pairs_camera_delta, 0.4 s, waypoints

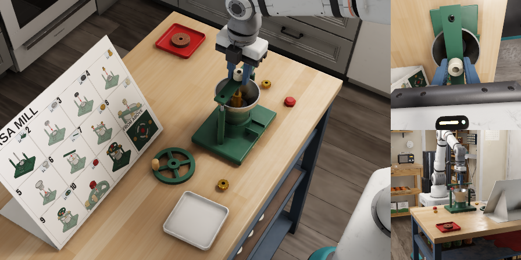R 104 -129 1297, 0 64 77, 84 42 -35, 28. Base. Camera 1116, 0 -64 -77

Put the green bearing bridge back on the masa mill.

position x=+0 y=+3 z=+3 rotation rx=+0.0 ry=+0.3 rz=+0.5 grip=-12
